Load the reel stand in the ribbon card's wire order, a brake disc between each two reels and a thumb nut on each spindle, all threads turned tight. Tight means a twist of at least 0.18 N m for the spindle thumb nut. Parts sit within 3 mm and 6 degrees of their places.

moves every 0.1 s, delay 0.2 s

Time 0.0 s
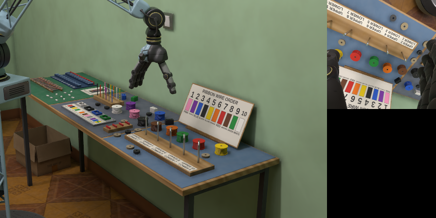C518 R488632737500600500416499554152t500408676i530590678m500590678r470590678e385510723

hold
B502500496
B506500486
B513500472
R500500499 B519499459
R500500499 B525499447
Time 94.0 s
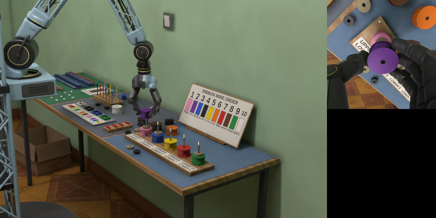C518 R478673778502600500600498491047t500466676i530525677m500536679r470526677e416504782

R500504500
R500506500t500509498m500487497
R500514500t500508498r500501500
R500519500t500507498i500501500
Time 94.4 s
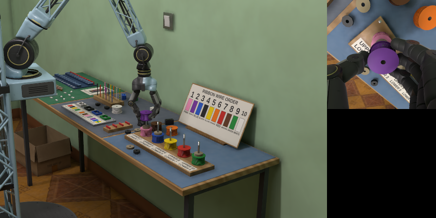C518 R478675777502600500600498491046t500467676i530525677m500537679r470525677e418506782

R500518500m500488497
R500513500m500487497
R500507500t500509498m500486497
R500502500t500510498i500499500m500485497r500499500
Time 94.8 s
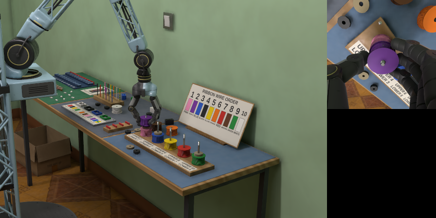C518 R478681778502600500600498492047t500466676i530525677m500536679r470526677e423510782

Rt500511498
Rm500485497
Rt500508498m500489498
Rt500503499m500496499
R500501500500501500500t500499500i500501500m500501500r500501500
Ri500502500r500502500
Rt500499500
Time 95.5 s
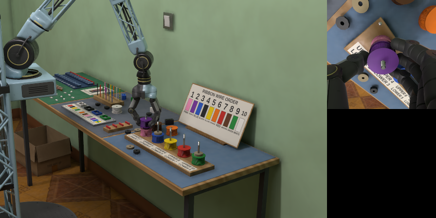C518 R478684778502600500600498492047t500466676i530525677m500537678r470525677e424511782

Rt500499500i500502500m500501500r500502500
Rt500496500i500504500m500503500r500504500
Rt500492500i500510501m500507500r500510501
R500499501500499500500t500490500i500514501m500509500r500514501
R499495510500495500500t500489500i500516501m500510500r500515501
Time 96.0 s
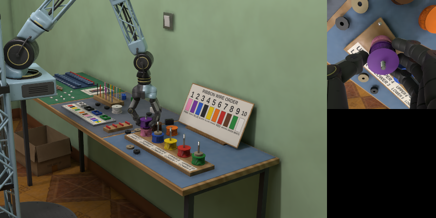C518 R478684778502600500600498491052t500464676i530527677m500539678r470528677e425511782

R498491521500489500500t500493500m500506500
R496494538499475500500m500502500r500506500
R495500550499461501500m500499500r500503500
R495505558500452501500m500498500
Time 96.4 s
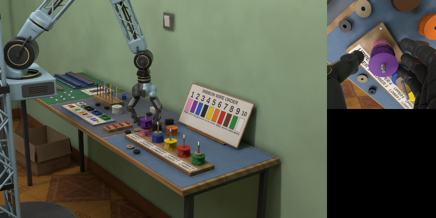C518 R478683780502600500600498496070t500455676i530541678m500548679r470542678e423509783

R495507559500449501500m500497500
R494509557500449501500
R495511554500453500500
R497513542500463500500
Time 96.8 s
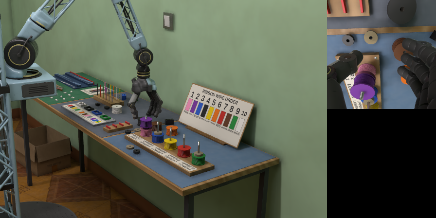C518 R475683804501600500581499559072t500452676i530545678m500548679r470546678e424511790

R497514528500475500500
R499510514500487500500
hold
R500499500
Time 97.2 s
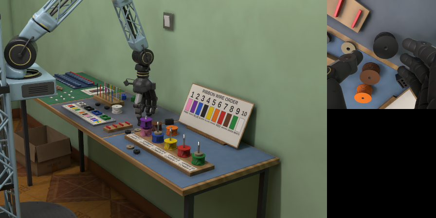C518 R474689822500600500537500593071t500452676i530545678m500546679r470546678e428516795

hold
R499501500t500502500i500498500m500498500r500498500
R499504501i500499500r500499500
R498508501t500508499i500496500m500496499r500496500
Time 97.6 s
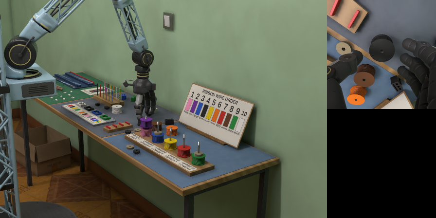C518 R474689824500600500533500594071t500452676i530545678m500546679r470546678e429516796

R499515501t500501500i500499500m500499500r500499500
R499521501m500499500r500499500
R500519501
R500513500
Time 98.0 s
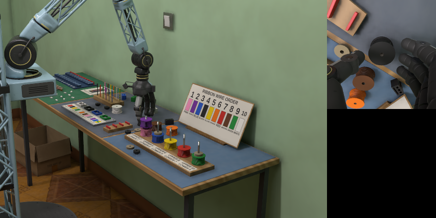C518 R473692824500600500534500594064t500456676i530543678m500544678r470544678e431519797

R500505499
hold
R500500500
hold
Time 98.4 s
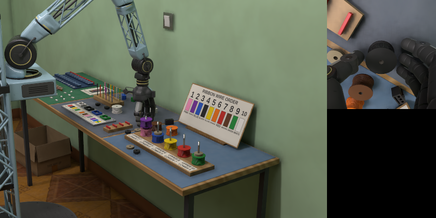C518 R473699824500600500534500594066t500455676i530543678m500544678r470543678e434523800

Rt500502500i500498500m500498500r500498500
Rt500505500i500495500m500495500r500495500
Rt500509500i500492500m500491500r500491500
Rt500511500i500489500m500489500r500489500
Rt500502500i500499500m500499500r500499500
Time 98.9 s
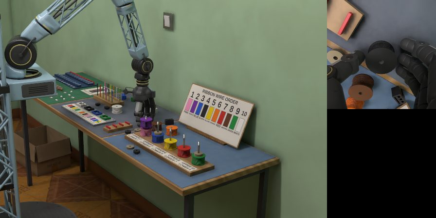C518 R473699824500600500534500594061t500457676i530541678m500541678r470541678e434523800

Rt500506498i500497499m500497499r500497499
Rt500511497i500496499m500494498r500496499
Rt500516496i500493499m500491498r500493499
Ri500494499m500491498r500494499
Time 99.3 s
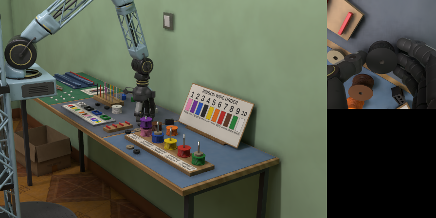C518 R473699824500600500534500594050t500463676i530535678m500536678r470535678e434523800

Rt500513497i500494499m500487498r500494499
R500498500t500512497i500495499m500484497r500495499
R500489498m500483497
R501476494t500512497i500496500m500481496r500497500
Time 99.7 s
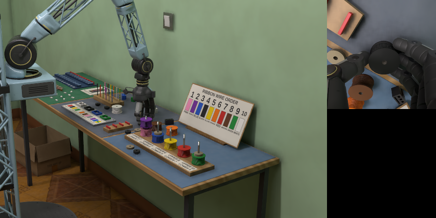C518 R473699824500600500534500594047t500468675i530528676m500539678r470527677e434523800

R505463485500502500500
R509456474500503500500
R514458463500505500500
R517463454500507500500
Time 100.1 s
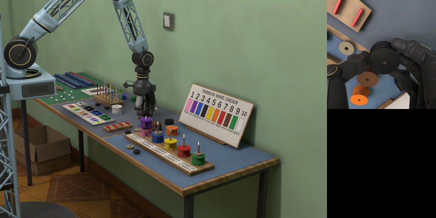C518 R474688820501600500535500594047t500468675i530526677m500538679r470524676e429517795

R519471449500508501500
R520476446500508501500
R520480444500508500500t500511498i500499500m500482497
R520482444500509500500r500501500
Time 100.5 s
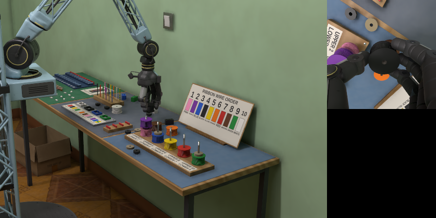C518 R482673801500600500544500590047t500468675i530525677m500538679r470524676e421508780

R520484444500508500500i500499499
R520486444500508500500t500510497m500486497
R519488444499507500500t500509497i500500499m500487497r500501500
R519490447499506500500t500508498r500502500
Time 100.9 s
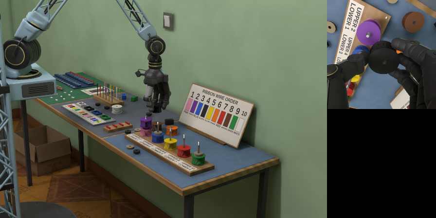C518 R490666777500600501554499584047t500468676i530526677m500538679r470525677e418506767

R516495457m500485497
R511500469500502500500t500509498i500499500m500483496r500501500
R505502484t500510497r500499500
Rt500511497i500498500m500483496
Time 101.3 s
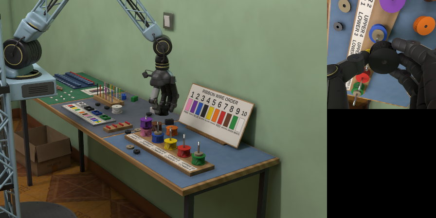C518 R497663757500600501560500580047t500468676i530526676m500538679r470526677e418508757

Rm500482496r500498500
hold
R498501501i500499500m500483496
R487509507500500499500t500510498m500484497
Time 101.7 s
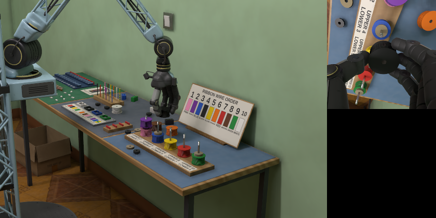C518 R498663754500600501561500579047t500468676i530526676m500538679r470525677e419509755

R478517512500500497500m500485497r500501500
R482517510t500509498
R492513504m500486497
R499510500t500508498i500501500r500501500
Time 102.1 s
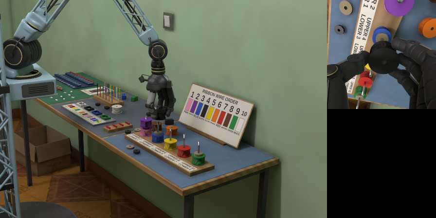C518 R492668757502600500561498579047t500468676i530526677m500538679r470525677e419508756

R500507499501500500500m500485497
R500503500
hold
R500500500
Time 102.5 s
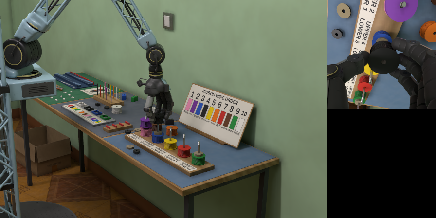C518 R492672758503600501561497579047t500467676i530526677m500538679r470526677e420509756

hold
R500500500
R500504500
R500508500
R500508500
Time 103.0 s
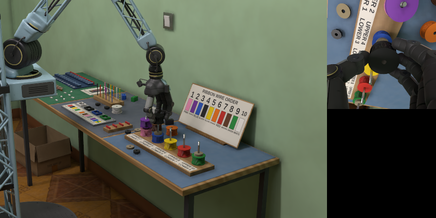C518 R492672758503600501561497579047t500467676i530527677m500538679r470526677e420510756

R500505500
R500503500
R500505500
R500513500
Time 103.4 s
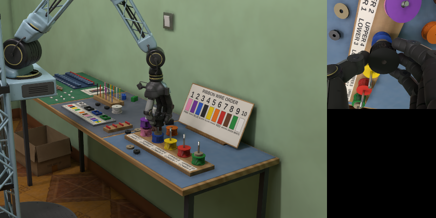C518 R492675758503600501561497579047t500467676i530527677m500538679r470526677e422511756

R500520500
R500519500
R500513500
R500507501
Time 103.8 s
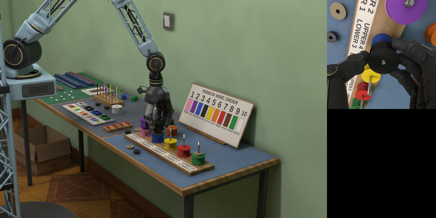C518 R492681758503600501561497579047t500467676i530527677m500538679r470526677e425514755

hold
Rt500509498i500499500m500484497
Rr500499500
R499501500t500507498m500488498
Rt500502499m500496499r500499500
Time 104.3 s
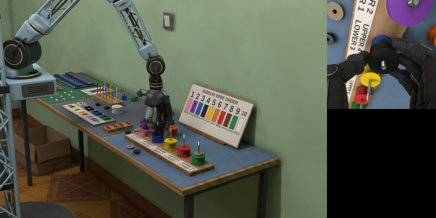C518 R492684758503600501561497579047t500467676i530526677m500538679r470526677e428516755

Rt500499500i500501500m500501500r500501500
Rr500502500
Rt500499500i500502500m500501500
R500500500t500499500i500502500r500502500
Rt500497500i500504500m500503500r500504500
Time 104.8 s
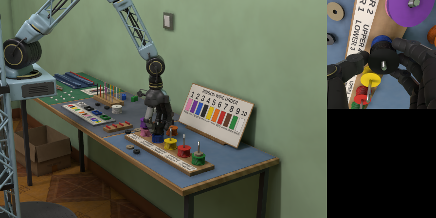C518 R492684758503600501561497579050t500466676i530527677m500540679r470526677e428516755

Rt500492500i500509501m500506500r500510501
R500498500500503500500t500490500i500513501m500508499r500514501
R500491501500517500500i500511501m500505499
R498482502500532500500m500501499
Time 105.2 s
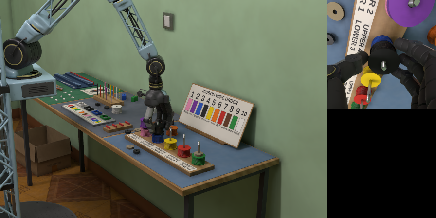C518 R492684758503600501561497579055t500463676i530531677m500542679r470530677e428516755

R494472507500541501500m500498500r500503500
R488467511500545501500i500502500m500497500
R481469518500546501500m500497500
R474475525500547500500
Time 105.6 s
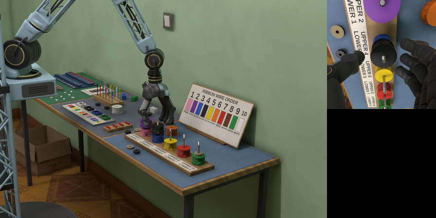C518 R490675759502600500590498543067t500456676i530541678m500546678r470541678e424511763

R470484529500547501500m500498500
R469491530501547501500
R469497530501547501500
R469501530501547501500
